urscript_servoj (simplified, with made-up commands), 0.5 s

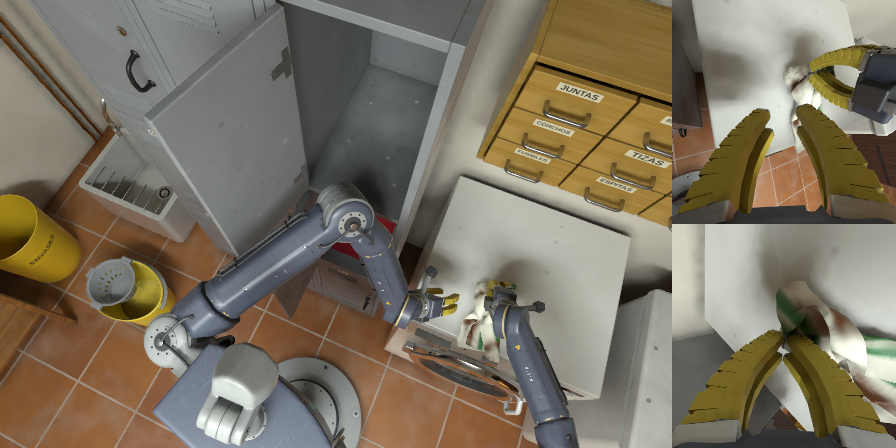R joints 68 54 -83 103 -141 59 101, 685 -292 924, 55 22 -81, -68 -44 -58, 2. L joints 112 -16 -138 107 45 -56 -164, 561 -190 962, 62 -38 -69, 9 -84 54, 32. Camera 131 -128 2229, 31 25 -92, 60 -80 -1
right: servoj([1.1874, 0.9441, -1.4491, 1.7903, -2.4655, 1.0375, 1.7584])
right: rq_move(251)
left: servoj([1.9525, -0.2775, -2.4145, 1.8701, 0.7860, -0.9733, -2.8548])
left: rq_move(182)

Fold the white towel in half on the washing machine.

right: servoj([1.2080, 0.7942, -1.4388, 1.5553, -2.4127, 1.1047, 1.7434])
right: rq_move(255)
left: servoj([1.9519, -0.2764, -2.4145, 1.8705, 0.7843, -0.9732, -2.8546])
left: rq_move(186)
